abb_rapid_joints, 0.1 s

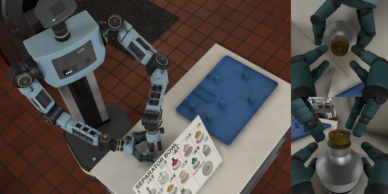R joints 9 -4 -26 77 -106 25 -166, 545 104 55, 61 77 -17, 78 -62 0, 84, tips 19 -50 131, 19 50 131, -19 52 131, -19 -53 131. L joints 64 21 -62 73 61 -98 19, 553 120 107, 0 0 -100, -91 42 0, 45, tips 19 30 131, 19 -31 131, -19 -30 131, -19 30 131. Torso joints 675. Base. Camera 1246 -214 1627, -51 24 -83, 54 84 -9
T_ROB_R: MoveAbsJ [8.9,-4.4,-26.5,77.1,-106.5,25.4,-166.4], vmax, fine, tool0;
T_ROB_R: g_MoveTo 83.9;
T_ROB_R: Set_thumb [18.7,-50.0,131.0];
T_ROB_R: Set_index [18.6,50.1,131.1];
T_ROB_R: Set_middle [-18.6,51.8,130.9];
T_ROB_R: Set_ring [-18.6,-52.6,130.9];
T_ROB_L: MoveAbsJ [63.7,21.1,-62.0,73.0,61.0,-98.0,18.7], vmax, fine, tool0;
T_ROB_L: g_MoveTo 44.6;
T_ROB_L: Set_thumb [18.6,30.2,130.8];
T_ROB_L: Set_index [18.6,-30.5,130.9];
T_ROB_L: Set_middle [-18.6,-29.7,130.7];
T_ROB_L: Set_ring [-18.6,30.0,130.8];
Set_torso [674.8];
Set_base [0.0,0.0,0.0];

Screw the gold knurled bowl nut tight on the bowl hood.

T_ROB_R: MoveAbsJ [8.9,-4.3,-26.5,77.2,-106.6,25.3,-166.3], vmax, fine, tool0;
T_ROB_R: g_MoveTo 84.2;
T_ROB_R: Set_thumb [18.7,-49.8,131.0];
T_ROB_R: Set_index [18.6,50.5,131.3];
T_ROB_R: Set_middle [-18.6,7.1,125.7];
T_ROB_R: Set_ring [-18.6,-7.3,125.8];
T_ROB_L: MoveAbsJ [59.8,21.4,-57.5,77.1,57.4,-101.0,54.2], vmax, fine, tool0;
T_ROB_L: g_MoveTo 44.1;
T_ROB_L: Set_index [18.6,-30.5,131.1];
T_ROB_L: Set_ring [-18.6,30.0,130.9];
Set_base [0.0,-0.2,0.0];
